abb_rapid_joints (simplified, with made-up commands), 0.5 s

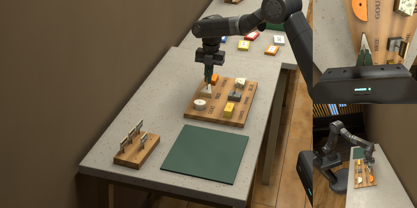R joints 46 52 57 2 72 -118, 458 -493 90, 1 4 -100, -95 32 0, 3. Torso joints 449. Base. Camera 717 1394 991, -3 -88 -48, -100 1 3
MoveAbsJ [45.9,52.3,56.9,2.2,71.7,-118.2], v10, fine, tool0;
g_MoveTo 2.8;
Set_torso [449.1];
Set_base [0.0,0.0,0.0];

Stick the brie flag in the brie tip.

MoveAbsJ [45.9,52.6,57.0,2.2,71.4,-118.3], v10, fine, tool0;
g_MoveTo 23.8;
Set_base [0.0,-0.1,0.0];
